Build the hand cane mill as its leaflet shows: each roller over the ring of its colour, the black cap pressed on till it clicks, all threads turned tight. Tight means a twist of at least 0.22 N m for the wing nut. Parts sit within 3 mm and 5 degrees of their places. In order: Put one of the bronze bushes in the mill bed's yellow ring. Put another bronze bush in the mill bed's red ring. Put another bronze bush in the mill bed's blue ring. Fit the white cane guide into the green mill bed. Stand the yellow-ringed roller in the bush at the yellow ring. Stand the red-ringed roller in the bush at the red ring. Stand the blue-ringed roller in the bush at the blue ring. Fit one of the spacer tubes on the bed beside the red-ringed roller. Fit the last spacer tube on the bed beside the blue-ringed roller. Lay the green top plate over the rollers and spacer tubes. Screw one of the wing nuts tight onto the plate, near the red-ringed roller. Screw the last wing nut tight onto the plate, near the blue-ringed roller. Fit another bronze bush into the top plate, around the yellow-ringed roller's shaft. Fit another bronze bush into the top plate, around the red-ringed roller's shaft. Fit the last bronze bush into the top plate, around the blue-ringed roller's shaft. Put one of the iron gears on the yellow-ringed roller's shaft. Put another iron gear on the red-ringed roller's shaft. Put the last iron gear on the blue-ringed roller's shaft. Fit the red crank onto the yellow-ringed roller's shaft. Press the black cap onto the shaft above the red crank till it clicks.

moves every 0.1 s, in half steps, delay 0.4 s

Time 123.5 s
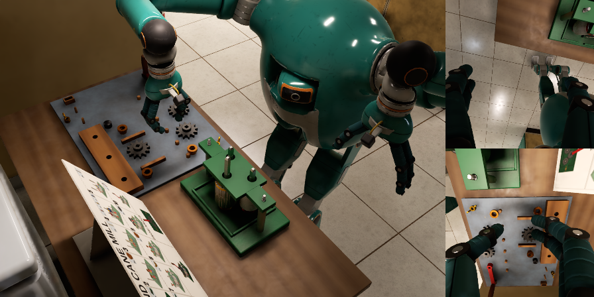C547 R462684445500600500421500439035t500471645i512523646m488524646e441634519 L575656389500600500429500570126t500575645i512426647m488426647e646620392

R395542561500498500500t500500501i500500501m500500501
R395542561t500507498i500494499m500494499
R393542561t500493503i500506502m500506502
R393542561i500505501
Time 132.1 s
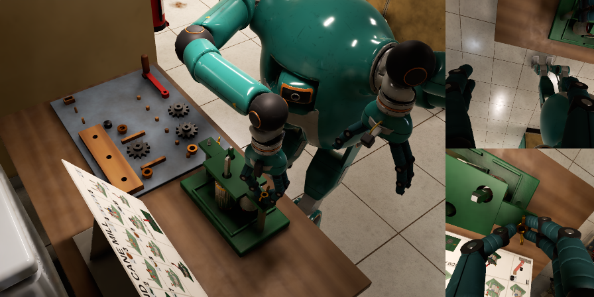C547 R525691396503600498591496458008t500488645i512514646m488512646e485639461 L575656389500600500429500570126t500575645i512426647m488426647e646620392

R500504500t500511495i500493497m500489495
Rt500513495i500492497m500488495
Rt500510496i500494498m500491497
R504500500504500504500t500503499i500498499m500497499
R506496499507500507500t500499500i500501500m500501500
R506494499t500498500i500502500m500502500
R504494500t500497499i500504500m500503500
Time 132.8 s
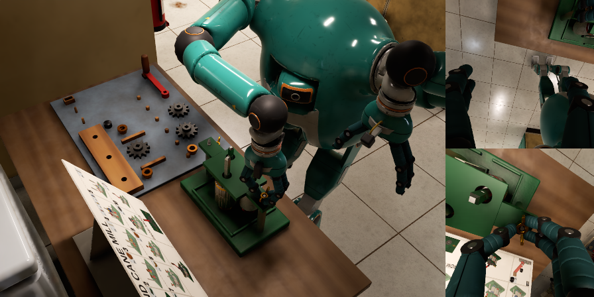C547 R525692396503600498591496458006t500488645i512513645m488511646e485640462 L575656389500600500429500570126t500575645i512426647m488426647e646620392

R502492500t500497499i500505500m500505500
R502492500t500487499i500513501m500513500
R505496506t500487500i500510501
R513498511t500491501
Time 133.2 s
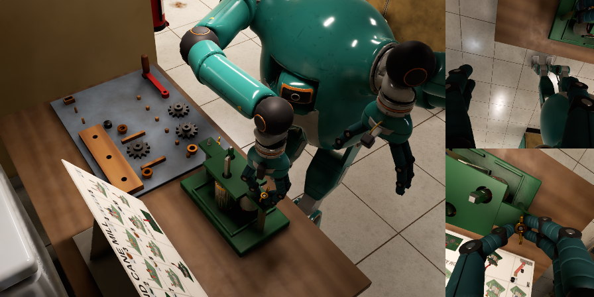C547 R526691396500600500591500458013t500484646i512515645m488513646e488639460 L575656389500600500429500570126t500575645i512426647m488426647e646620392

R531500511
R549500507
R551500489i500501500
R539500468
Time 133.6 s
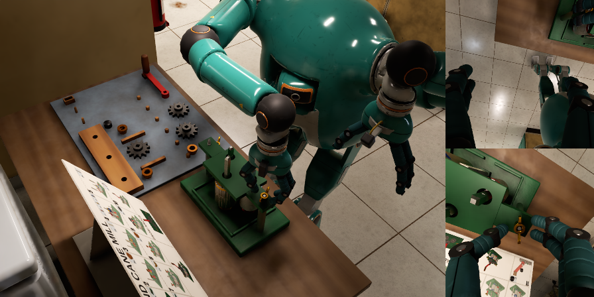C547 R527690397500600500591500458036t500472645i512525646m488525646e488638460 L575656389500600500429500570126t500575645i512426647m488426647e646620392

R518502454m500501500
R491502451t500504499
R463502468t500504499
R447502489e478494504
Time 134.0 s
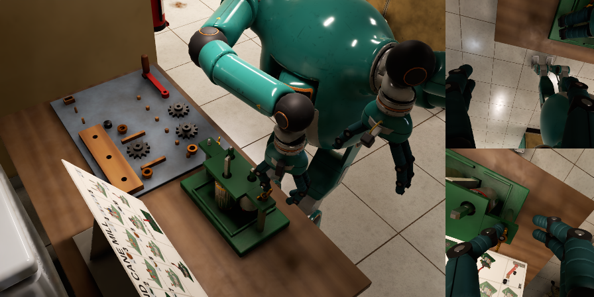C547 R537690395500600501591501458040t500469646i512526646m488526646e497638457 L575656389500600500429500570126t500575645i512426647m488426647e646620392

R451502517
R468500539
R495502551t500496500
R523502546t500495501
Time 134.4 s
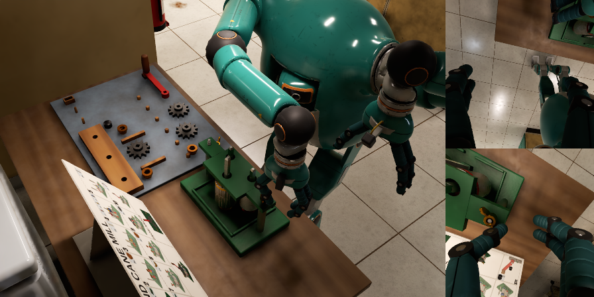C547 R533690388500600501591500458035t500475645i512527646m488527646e503638456 L575656389500600500429500570126t500575645i512426647m488426647e646620392

R545502524t500495501
R552500497
R539500472
R520502454t500503499
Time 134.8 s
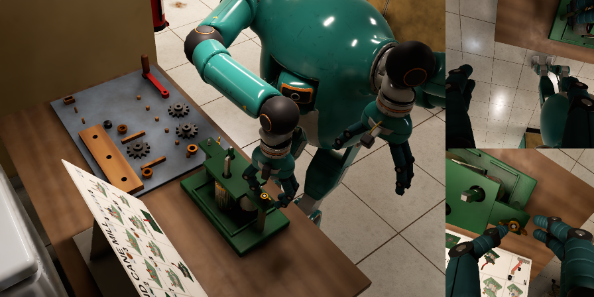C547 R529690396500600500591500458036t500474645i512527646m488527646e491638459 L575656389500600500429500570126t500575645i512426647m488426647e646620392

R489502453t500505499
R460502462
R448502487t500503500
R449500515e445496513
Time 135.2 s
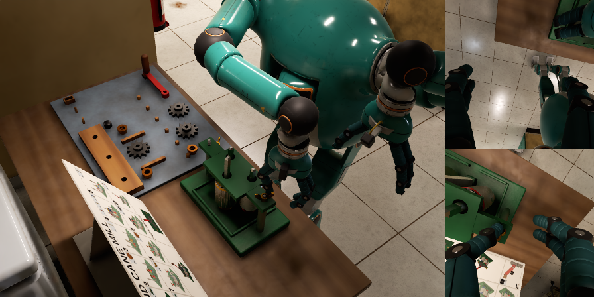C547 R538691393500600501591500458042t500468646i512527646m488527646e500638456 L575656390500600500429500570126t500575645i512426647m488426647e646619392

R468500539t500498501e430494521
R493500551t500496501
R522502542t500495501
R543502524t500496501
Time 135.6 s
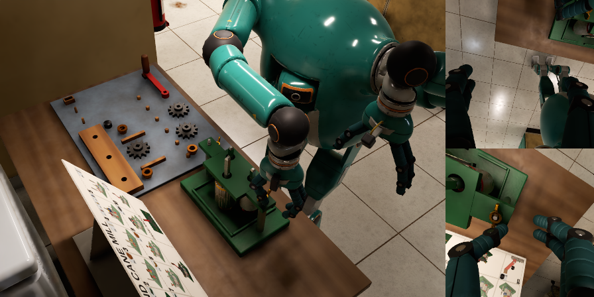C547 R529691390500600500591500458034t500476644i512527646m488527646e497638457 L575656389500600500429500570126t500575645i512426647m488426647e646620392

R550500495
R541500470
R518502456t500503499
R491502453t500505499
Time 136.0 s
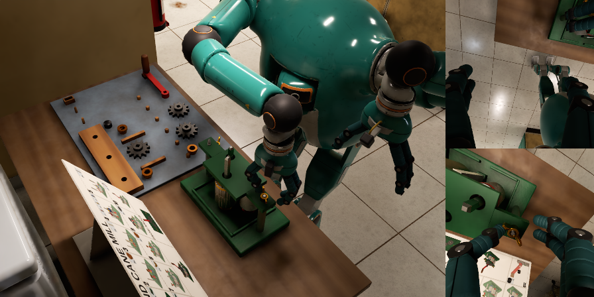C547 R532691398500600500591500458040t500470646i512527646m488527646e490638459 L575656389500600500429500570126t500575645i512426647m488426647e646620392

R460500462t500505499
R446500485
R449502515
R466502538e430496521
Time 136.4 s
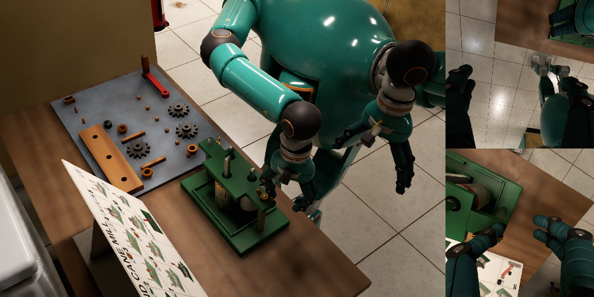C547 R537691390500600501591500458040t500470646i512527646m488527646e502638456 L575656390500600500429500570126t500575645i512426647m488426647e646619392

R493500549t500496501
R519500546t500495501
R543500526t500495501
R552500499
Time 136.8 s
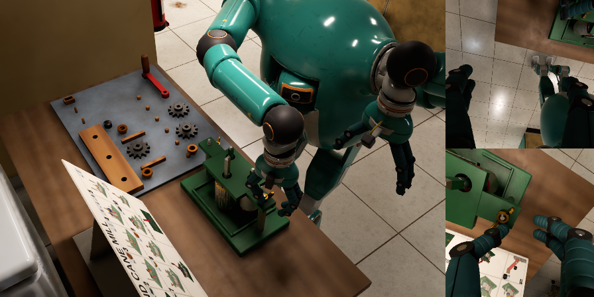C547 R528691392500600500591500458033t500476644i512527646m488527646e494638458 L575656389500600500429500570126t500575645i512426647m488426647e646620392

R541502470
R520502454t500503500
R489502453
R462502462t500504499
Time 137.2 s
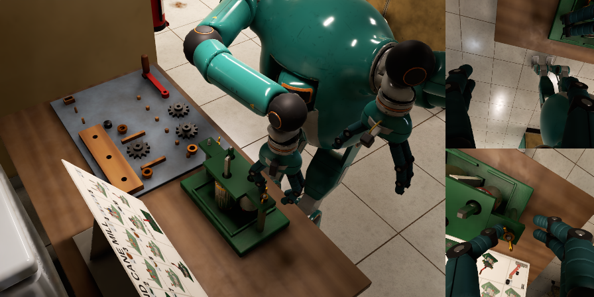C547 R535691397500600500591500458042t500468646i512527646m488527646e493638459 L575656389500600500429500570126t500575645i512426647m488426647e646620392

R448502487t500503499
R449500515
R466500540e430494521
R491500551t500497501
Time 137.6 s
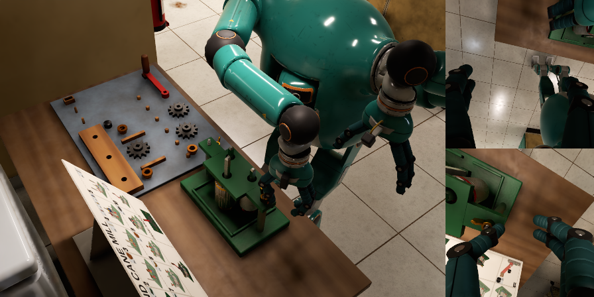C547 R536691389500600501591500458039t500471646i512527646m488527646e502638456 L575656389500600500429500570126t500575645i512426647m488426647e646620392

R520500542t500496501
R541502524t500496501
R531500509
R510500501
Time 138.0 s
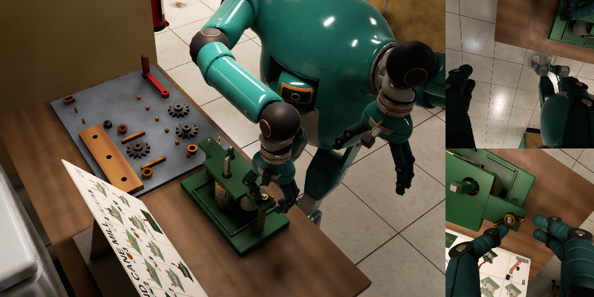C547 R528691395500600500591500458035t500475645i512527646m488527646e491638459 L575656389500600500429500570126t500575645i512426647m488426647e646619392

R486502499t500502500
R470504497
R465506491t500502499
R469508489
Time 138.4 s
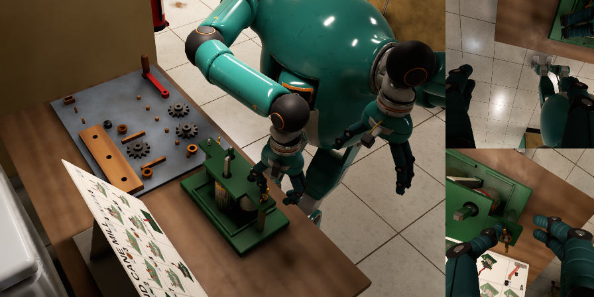C547 R533691398500600500591500458041t500469646i512527646m488527646e491638459 L575656389500600500429500570126t500575645i512426647m488426647e646619392

R481506492
hold
hold
hold
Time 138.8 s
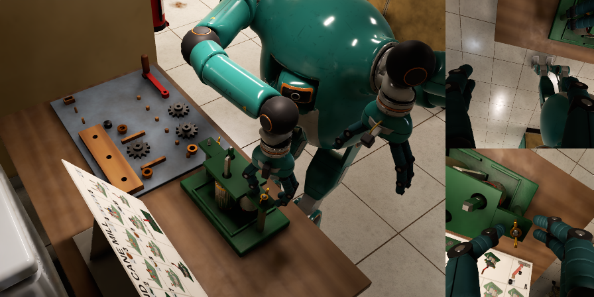C547 R527693396500600500591500458038t500471645i512527646m488527646e488639460 L575656389500600500429500570126t500575645i512426647m488426647e646619392

Rt500504500i500496500m500496500
R500500502
Rt500504500i500496500m500496500
Rt500504500i500496500m500496500
Rt500504500i500496500m500496500
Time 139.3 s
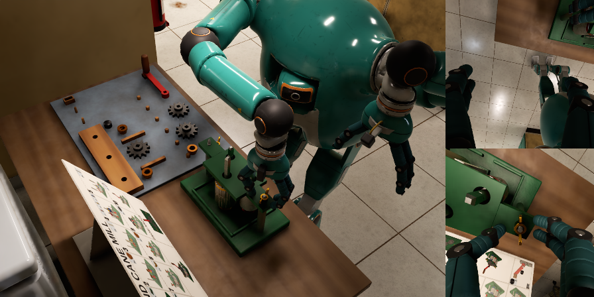C547 R526693396500600500591500458038t500472645i512527646m488527646e488639460 L575656389500600500429500570126t500575645i512426647m488426647e646619392

Rt500504500i500496500m500496500
Rt500504500i500496500m500496500
Rt500504500i500496500m500496500
Rt500504500i500496500m500496500
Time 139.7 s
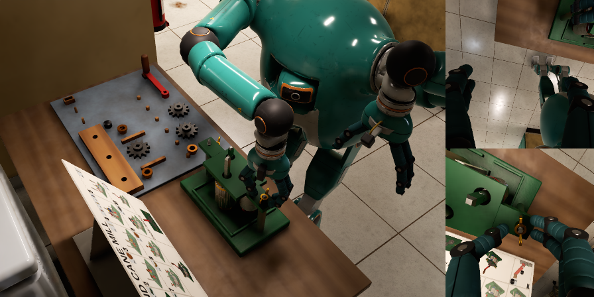C547 R526693396500600500591500458026t500478645i512521646m488522646e488639460 L575656389500600500429500570126t500575645i512426647m488426647e646619392

Rt500504500i500496500m500496500
Rt500504500i500496500m500496500
Rt500504500i500496500m500496500
Rt500499500i500496500m500496500
